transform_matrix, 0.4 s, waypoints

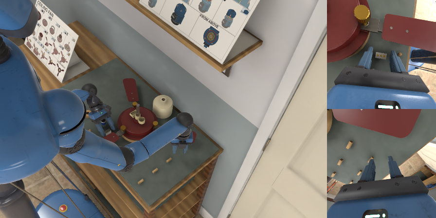R 580 -240 887, 0 0 -100, 79 -62 0, 38. L 403 87 841, 1 -56 -83, -100 -1 -1, 49. Base. Camera -131 -797 2284, 45 44 -78, 75 -66 6
right matrix: 0.617 0.787 0.005 0.580 0.787 -0.617 -0.002 -0.240 0.002 0.005 -1.000 0.887; gripper: 0.038
left matrix: 0.005 -1.000 0.010 0.403 -0.827 -0.010 -0.562 0.087 0.562 -0.006 -0.827 0.841; gripper: 0.049
base: 0.000 0.000 0.000

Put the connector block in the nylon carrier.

left matrix: 0.005 -1.000 0.011 0.403 -0.827 -0.010 -0.562 0.087 0.562 -0.006 -0.827 0.840; gripper: 0.009
